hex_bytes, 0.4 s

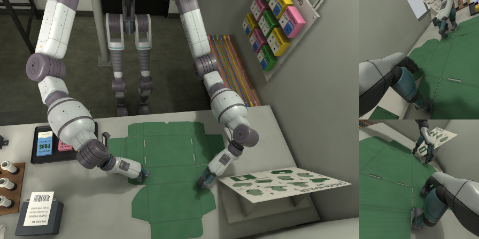R -45 1002 280, 10 100 -2, 97 -10 -24, 30, tips 23 24 135, 24 94 136, 8 54 93. L 293 976 292, -10 99 -13, 61 16 77, 110, tips 20 7 153, 30 -123 155, 6 -123 154. Base. Camera 1005, 14 86 50, 99 -16 0

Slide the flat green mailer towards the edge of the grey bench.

9657A27F48058047BABBC8097F38018008008008008008009349357CA7FA7EE7C81328128007FF800800800800800800800800800
